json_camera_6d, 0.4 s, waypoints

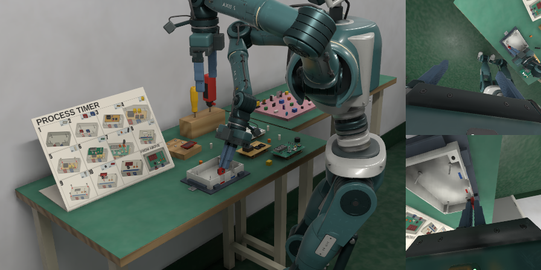R 69 95 1707, -32 95 1, 71 24 -66, 6. L 9 -138 1316, 4 92 38, 26 -38 89, 110. Base. Camera 818, -4 -92 -38
{"right": {"position": [0.069, 0.095, 1.707], "rotation": [0.633, 0.203, 0.747, 0.707, 0.241, -0.665], "gripper": 0.006}, "left": {"position": [0.009, -0.138, 1.316], "rotation": [-0.964, -0.062, 0.257, 0.261, -0.382, 0.886], "gripper": 0.110}, "base": [0.000, 0.000, 0.000]}

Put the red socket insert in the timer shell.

{"right": {"position": [0.069, 0.099, 1.709], "rotation": [0.632, 0.200, 0.749, 0.712, 0.231, -0.663], "gripper": 0.000}, "left": {"position": [0.009, -0.138, 1.316], "rotation": [-0.964, -0.062, 0.257, 0.261, -0.382, 0.886], "gripper": 0.110}, "base": [0.000, 0.000, 0.000]}
